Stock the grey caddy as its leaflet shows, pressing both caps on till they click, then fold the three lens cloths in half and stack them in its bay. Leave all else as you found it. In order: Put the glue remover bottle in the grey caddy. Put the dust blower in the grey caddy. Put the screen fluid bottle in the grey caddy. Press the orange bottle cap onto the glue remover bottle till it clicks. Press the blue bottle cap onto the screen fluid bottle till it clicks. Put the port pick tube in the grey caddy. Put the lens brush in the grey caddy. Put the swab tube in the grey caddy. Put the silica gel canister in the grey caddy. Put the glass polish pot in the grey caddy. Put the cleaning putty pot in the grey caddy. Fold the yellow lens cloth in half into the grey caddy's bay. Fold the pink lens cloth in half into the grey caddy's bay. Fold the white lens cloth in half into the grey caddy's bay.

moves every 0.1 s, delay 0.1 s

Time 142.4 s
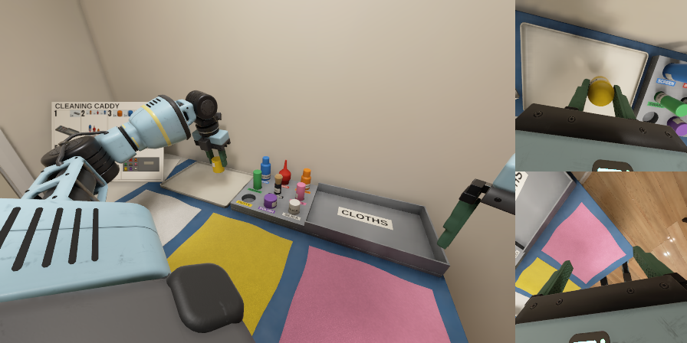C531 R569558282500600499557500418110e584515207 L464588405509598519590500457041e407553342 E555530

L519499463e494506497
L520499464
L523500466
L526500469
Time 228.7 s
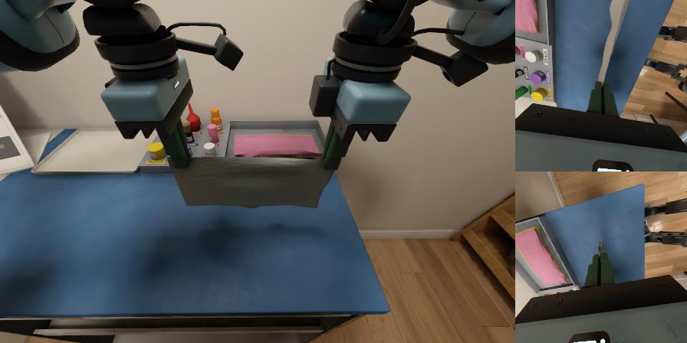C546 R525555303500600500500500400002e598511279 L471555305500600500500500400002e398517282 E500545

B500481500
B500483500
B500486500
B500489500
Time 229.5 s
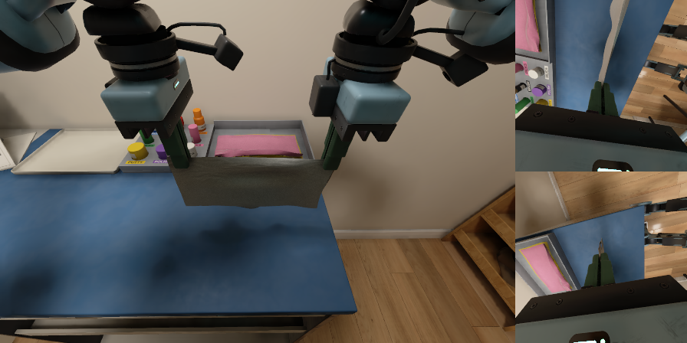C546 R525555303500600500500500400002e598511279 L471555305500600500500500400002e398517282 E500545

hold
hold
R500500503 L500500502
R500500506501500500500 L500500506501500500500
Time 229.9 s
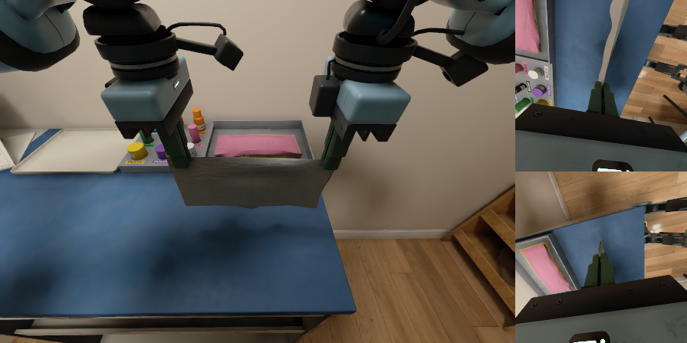C546 R526555303500600500500500400002e598511279 L471555305500600500500500400002e398517282 E500545

R501500511502500500500 L500500511502500500500
R501499516504500500500 L501499516504500500500
R501499522505500499500 L501499522505500500500
R501499527505500499500 L501499526506500500500
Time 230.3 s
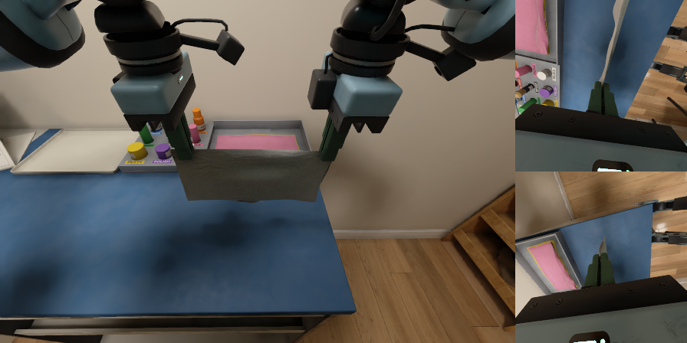C546 R526554309500600504499504400002e597511279 L471555310500600504500504400002e399518283 E500545

R501499531506500500500 L501499530506500500500
R502499533507500500500 L501499532507500500500e508498503
R502499534507500500500 L502499533507500500500e509497503
R501499534507500500500 L502498533507500500500
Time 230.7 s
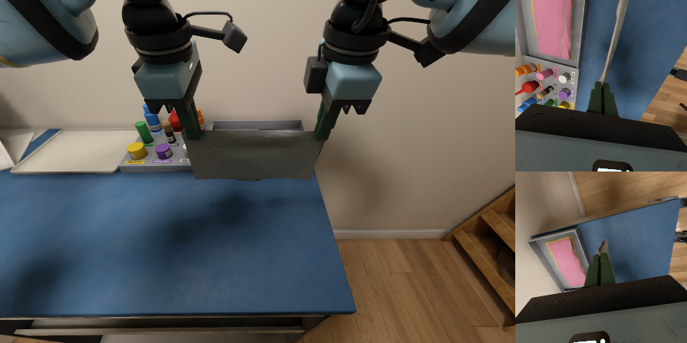C546 R526554320500599511500511401002e595512281 L471555322500599511500511401002e402518285 E500545

R501498534508500500500 L501498534508500500500
R502499534508500500500e493499503 L501499534508500500500
R501499533507500500500 L501499533507500500500
R501499533507500500500 L501500533507500500500
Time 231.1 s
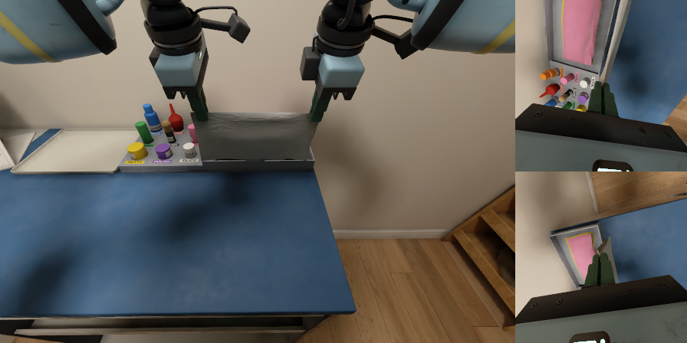C546 R527554337500597523500523403002e591513283 L472554338500597523500523403002e406518287 E500545

R501501534507500500500 L501501533508500500500
R501502534508500500500 L501501533508500500500
R501502534508500500500 L501502534507500500500e512501504
R501503534508500500500 L501503534507500500500e512500503
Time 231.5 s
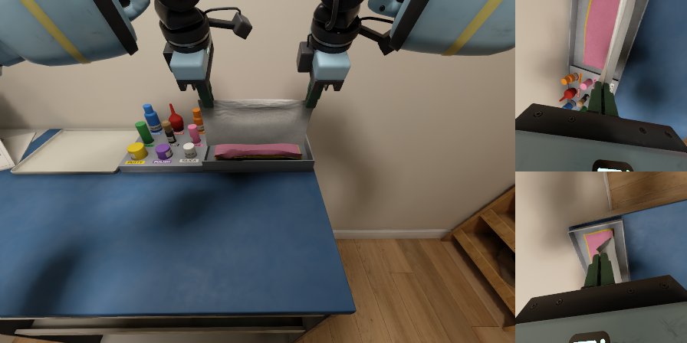C546 R527554352500594533499533406002e587515286 L473555353500594533500533406002e411520289 E500545

R501504533507500500500 L501503534508500500500
R500504533507500500500 L500504534508500500500
R500505533508500500500 L500505533508500500500
R500505533508500500500 L500505533508500500500
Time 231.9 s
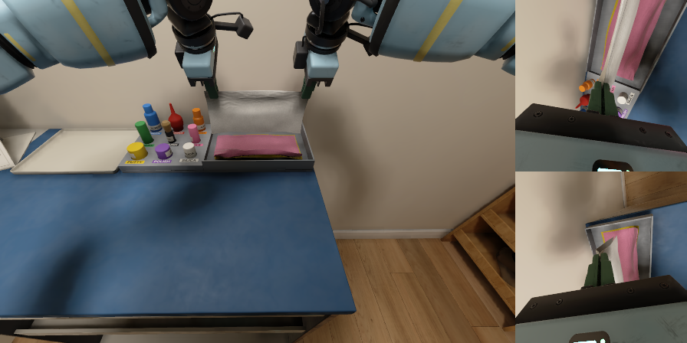C546 R528556367500591542499542409002e581517289 L473556368500590543500543410002e417521291 E500545

R500504531507500500500 L500504531507500500500
R500504527506500500500 L500504528506500500500
R500503522506500500500 L501503523506500500500
R501503517505500500500 L501502517505500500500
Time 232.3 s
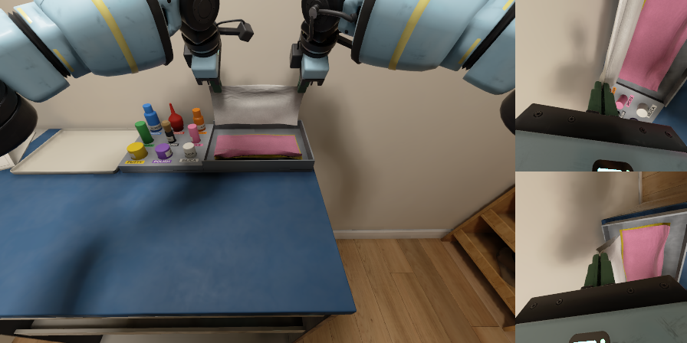C546 R528558380500586551499551414002e575521291 L473558381500586551499551414002e424525293 E500545

R500502512 L500501511
R500500507 L500501507502500500500
R500500503501501500500 L500500503
hold
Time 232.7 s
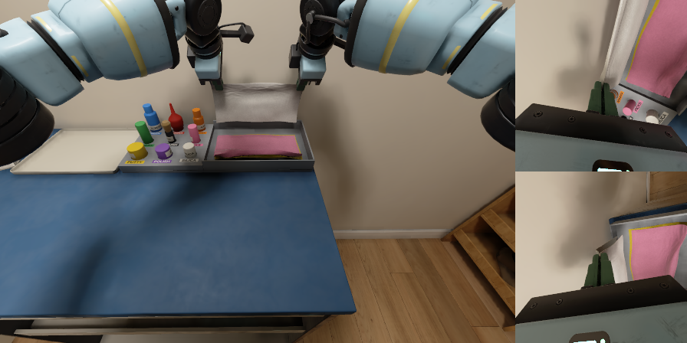C546 R528559384500584554499554416002e572523292 L473559385500584555499555416002e427526294 E500545

hold
L500500500
hold
hold
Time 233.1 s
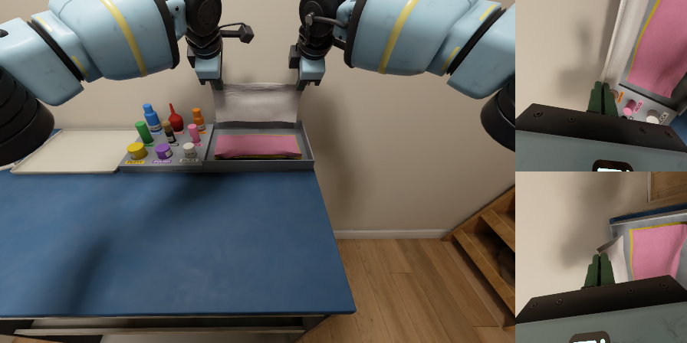C546 R528559384501584554499554416002e572523292 L473559385500584555499555416002e427526294 E500545

hold
hold
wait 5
R500502500 L500502500
R500504499 L500504499
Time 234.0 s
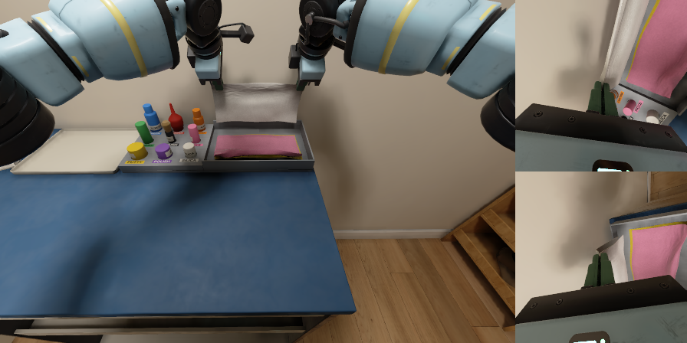C546 R528559384501584554499554416002e572523292 L473559385500584555499555416002e427526294 E500545

R500508498 L500508498
R500511498500499500500 L500512498e495501500
R500514497 L500515497
R500515495501500500500 L500515495
